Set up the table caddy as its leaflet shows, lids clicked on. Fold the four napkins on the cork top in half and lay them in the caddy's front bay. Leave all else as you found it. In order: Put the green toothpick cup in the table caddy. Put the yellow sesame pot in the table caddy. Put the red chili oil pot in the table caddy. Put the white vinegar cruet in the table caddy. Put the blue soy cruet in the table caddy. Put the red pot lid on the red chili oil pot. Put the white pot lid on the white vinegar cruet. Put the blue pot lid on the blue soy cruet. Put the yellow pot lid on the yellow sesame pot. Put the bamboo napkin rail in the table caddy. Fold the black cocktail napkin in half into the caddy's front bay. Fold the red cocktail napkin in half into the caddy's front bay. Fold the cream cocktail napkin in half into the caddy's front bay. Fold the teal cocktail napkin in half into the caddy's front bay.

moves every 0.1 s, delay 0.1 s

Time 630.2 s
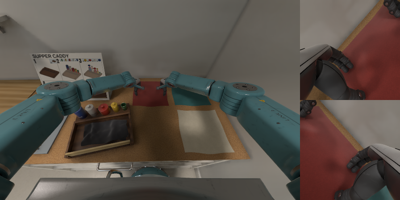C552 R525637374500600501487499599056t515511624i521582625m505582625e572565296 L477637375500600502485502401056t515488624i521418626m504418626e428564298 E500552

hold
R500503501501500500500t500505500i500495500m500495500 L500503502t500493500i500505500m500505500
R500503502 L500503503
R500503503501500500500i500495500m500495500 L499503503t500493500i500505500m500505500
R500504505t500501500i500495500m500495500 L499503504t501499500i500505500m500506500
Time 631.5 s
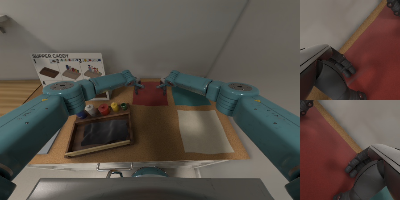C552 R524637378500600502487498599048t515504624i521568625m504566625e568565297 L477637378501600502485502401042t515492624i521435626m504434626e432565298 E500552

R501503504i500496500m500495500 L499503503i500507500m500506500
R501503504i500496500m500495500 L498503503i500507499m500506499
R501503504i500496500m500495500 L498503503i500507499m500506499
R501503504i500496500m500495500 L498503503i500507499m500506499
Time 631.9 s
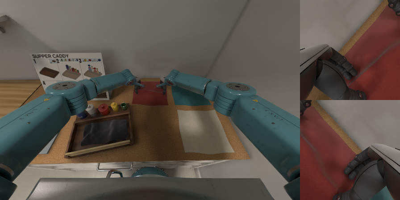C552 R524637379500600502487498599043t515504624i521563625m504560625e567565297 L477637380501600502485502401035t515491624i521442626m504440626e434565298 E500552

R501503504i500496500m500495500 L499503504i500505500m500505500
R501503504i500496500m500495500 L499503504i500505500m500505500
R501503504i500496500m500495500 L499503504i500505499m500505500
R501503504i500496500m500495500 L499503504i500504499m500505500
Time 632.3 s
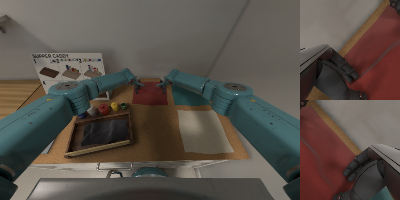C552 R524637381500600502487498599037t515504624i521558625m504554625e565566297 L477637381501600501485502401030t516493624i521450626m504447625e436565299 E500552

Ri500496500m500495500 Li500503499m500505500
Ri500496500m500495500 Lt499492500i500499500m500501500
Ri500495500m500495500 L499503501t500483499i499504498m500502498
Ri500495500m500501500 Lt501474497i499510496m500505497
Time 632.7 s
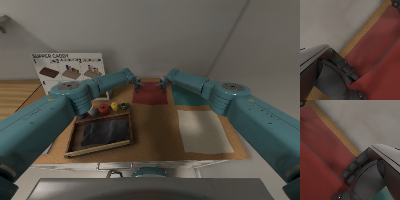C552 R524637382499600502487498599029t515507624i521553625m504549626e563566297 L477637382500600502485502401024t515491624i521453624m504451625e437565299 E500552

Ri500495499 Lt502468494i498514493m500507496
Rt500511500i500497499m500497499 Lt502473494i498512494m501508497
Rt501520499i499493497m500494498 Lt501483496i499506497
Rt502529496i499489495m501491496 Lm500503500
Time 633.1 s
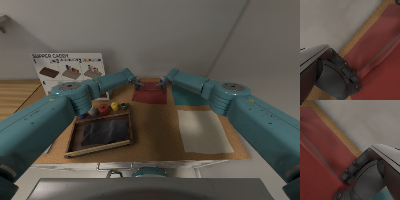C552 R524637381500600502487498599022t515510624i521547624m504547625e563566297 L477638382500600502485502401000t515469622i520460621m505460621e437565298 E500552

Rt502532494i499487494m501492496 Lt502484496i499508496
Rt502524495i499489495 Lt502484495
Rt501517496 Lt502483495
Rt501517495
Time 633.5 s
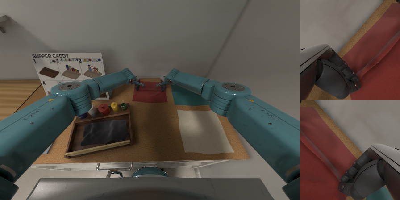C552 R524637381500600502487498599000t516527623i520540622m505541622e563566297 L477638382500600502485502401000t515468623i520460622m505460622e437565298 E500552

Rt501519494
Lt502483494
hold
hold
Rt502519494
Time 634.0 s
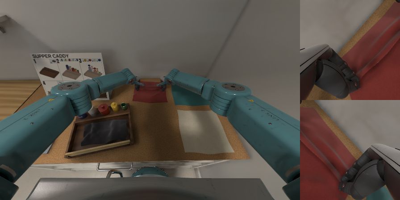C552 R524637381499600502487498599000t516528623i520540622m505541622e563566297 L477638382500600502485502401000t515468623i520460622m504460622e437565298 E500552

Rt501518495 Lt502484495
R501502499t501512497i500500499m499505501 L500501500t502490498i500500499m500495502
R501502498499500500500t500497501i502523506m499522505 L499501498t501506501i502479505m499476505
R501502498t500484501i501535504m499535505 L499501497t500520502i502462505m498461505
R501502498t500479501i501537502m499535502 L500501497t500525502i502464502m500463502
R501503498t499482500i500530499m499527499 L500503498t500517501i500469499m501470499
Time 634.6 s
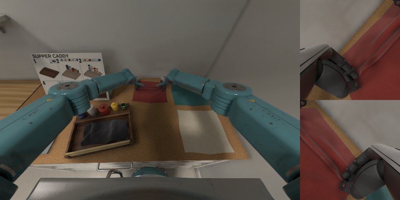C552 R525637381499600501487499599016t516526624i521555625m505558625e564566297 L477637381500600502485502401014t515473624i521445625m504442625e435565299 E500552

R500503498t499492500i500523497m500521498 L500503498i499477496m502480497
R500503496t500493500i500512498m500514498 L500503497t500504500i499490499m501490499
R501503495t500493501i500502500m500504500 L500503496i500500501m500501501
R501503495t500493500i500495501m500496501 L500503495t500505500i500506502m499506502
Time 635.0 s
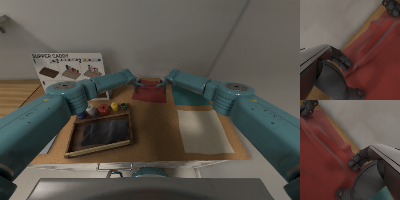C552 R524637379499600502487498599060t515514624i521589624m504589624e566565297 L477637380500600502485502401061t515486624i521411624m505411624e434565298 E500552

R500503496t500493501i500494502m500493502 L500503495t501506500
R500503496t500492500m500495501 L499503495t501507499
R501503495 L499503496t501508500m500501500
R501503495t500492500 L500503496t501507500
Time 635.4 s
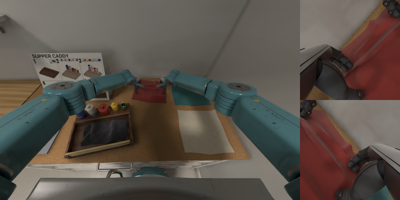C552 R524637378499600501487499599058t515511624i521584626m504584625e568565297 L477637378500600502485502401057t515488624i521417626m504416626e431565298 E500552

R501503496 L500502495t501506500
R500503496 L500502495
R500503495 L500502496t501505500
R500503495 L500502496
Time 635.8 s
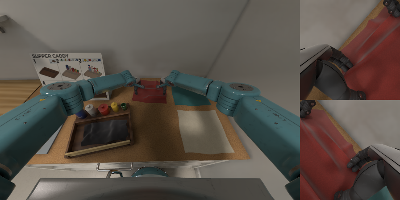C552 R525637377499600501487499599059t515509624i521583626m504584625e569565297 L477637377500600502485502401060t515491624i521417626m504416625e430565298 E500552

R501503495t501496501 L500502496
R501503496 L500502496t501502501e497497500
R501503496t501496500i500501500 L500502496
Rt500503500i500498500m500498500 L500502496
